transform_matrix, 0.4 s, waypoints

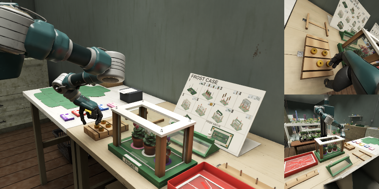R 403 116 82, 1 -1 -100, 85 -53 2, 40, tips 15 19 125, 24 75 125, 6 75 125, -10 40 66, -22 39 60. Base. Camera -99 -870 565, 61 73 -30, 77 -63 1
matrix: 0.528 0.849 0.012 0.403 0.849 -0.528 -0.010 0.116 -0.002 0.016 -1.000 0.082; gripper: 0.040; thumb: 0.015 0.019 0.125; index: 0.024 0.075 0.125; middle: 0.006 0.075 0.125; ring: -0.010 0.040 0.066; little: -0.022 0.039 0.060
base: 0.000 0.000 0.000

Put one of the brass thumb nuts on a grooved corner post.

matrix: 0.528 0.849 0.004 0.409 0.849 -0.528 -0.005 0.112 -0.002 0.006 -1.000 0.080; gripper: 0.041; thumb: 0.015 0.019 0.124; index: 0.024 0.075 0.126; little: -0.021 0.039 0.059
base: 0.039 -0.022 0.005
